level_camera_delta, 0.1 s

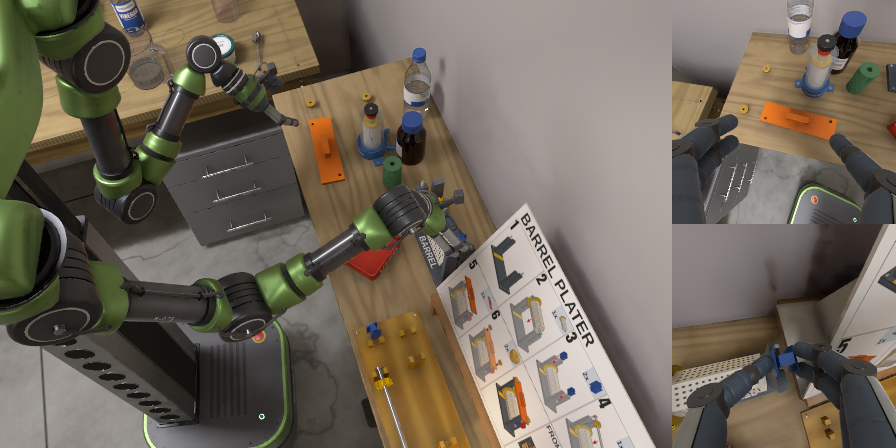R 175 1174 597, 62 77 -15, 9 -27 -96, 19, tips 0 -18 145, 12 17 147, -12 18 146. L -205 1140 957, 51 79 34, 40 14 -91, 92, tips 0 56 145, 12 -54 146, -12 -54 146. Base. Camera 1356, -6 87 48, 100 7 0

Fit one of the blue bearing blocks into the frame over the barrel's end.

R501509499498500500486t500509497i500493498m500495499 L500500500500500500501t500501500i500500500m500500500 B500500500
